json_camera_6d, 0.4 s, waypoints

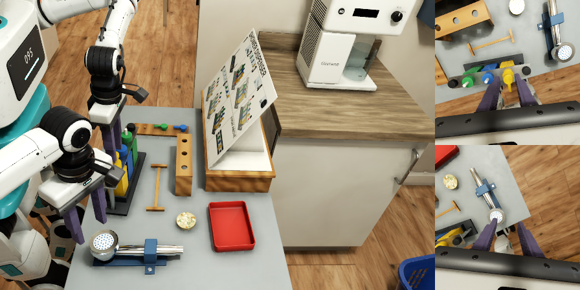R -264 169 722, -10 75 65, -52 52 -68, 50. L -271 15 915, -10 75 65, -9 65 -76, 36. Base. Camera 1638, 10 -75 -65
{"right": {"position": [-0.264, 0.169, 0.722], "rotation": [0.850, 0.403, -0.340, -0.518, 0.521, -0.678], "gripper": 0.050}, "left": {"position": [-0.271, 0.015, 0.915], "rotation": [0.990, 0.138, -0.003, -0.093, 0.648, -0.756], "gripper": 0.036}, "base": [0.000, 0.000, 0.000]}

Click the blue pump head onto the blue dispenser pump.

{"right": {"position": [-0.265, 0.169, 0.722], "rotation": [0.850, 0.404, -0.339, -0.518, 0.520, -0.679], "gripper": 0.050}, "left": {"position": [-0.239, -0.031, 0.953], "rotation": [0.991, 0.134, 0.009, -0.080, 0.645, -0.760], "gripper": 0.044}, "base": [0.000, 0.000, 0.000]}
